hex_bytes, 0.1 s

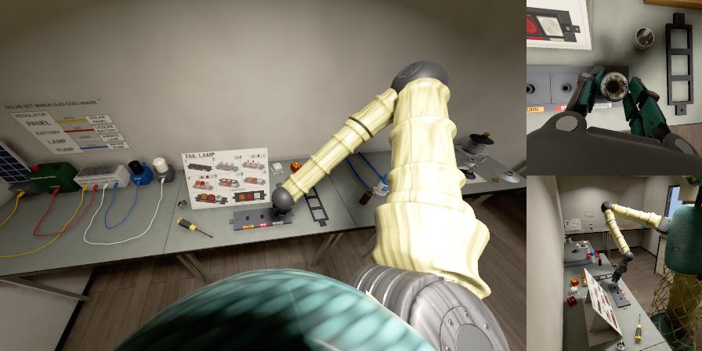R 90 710 477, 8 89 45, 99 -1 -15, 44. Base. Head -22 46. Camera 806, 0 72 69, 100 0 0

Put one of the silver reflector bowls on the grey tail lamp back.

7B37A084D80F8077E99F6800800800800800
